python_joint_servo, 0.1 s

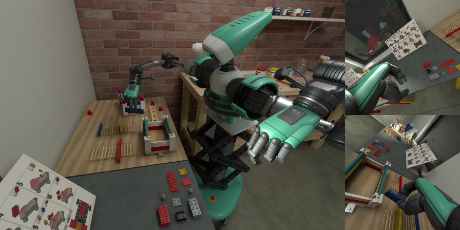R joints 110 66 -97 107 110 -52 -28, 527 -176 931, 6 5 -100, 46 89 7, 3, tips 15 39 123, 24 57 125, 6 57 125, -10 42 56, -22 41 51. L joints 116 112 -62 116 101 -92 6, 337 476 1108, 0 0 -100, -100 1 0, 16, tips 15 -31 124, 24 -62 125, 6 -62 125, -10 -40 66, -22 -39 60. Torso joints 185. Base. Camera 651 649 1385, -34 -78 -52, -92 38 3
right.servo_j([1.925, 1.148, -1.689, 1.859, 1.924, -0.909, -0.494])
right.gripper.move(0.003)
right.move_thumb(0.015, 0.039, 0.123)
right.move_index(0.024, 0.057, 0.125)
right.move_middle(0.006, 0.057, 0.125)
right.move_ring(-0.010, 0.042, 0.056)
right.move_little(-0.022, 0.041, 0.051)
left.servo_j([2.018, 1.957, -1.077, 2.032, 1.766, -1.609, 0.106])
left.gripper.move(0.016)
left.move_thumb(0.015, -0.031, 0.124)
left.move_index(0.024, -0.062, 0.125)
left.move_middle(0.006, -0.062, 0.125)
left.move_ring(-0.010, -0.040, 0.066)
left.move_little(-0.022, -0.039, 0.060)
torso.move(0.185)
base.move(0.000, 0.000, 0.000)

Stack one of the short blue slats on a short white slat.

right.servo_j([1.925, 1.214, -1.636, 2.000, 1.997, -0.999, -0.559])
right.gripper.move(0.000)
right.move_thumb(0.016, 0.053, 0.118)
right.move_index(0.022, 0.050, 0.122)
right.move_middle(0.006, 0.049, 0.122)
right.move_ring(-0.011, 0.043, 0.055)
right.move_little(-0.021, 0.041, 0.051)
left.move_index(0.024, -0.061, 0.125)
left.move_little(-0.021, -0.039, 0.059)
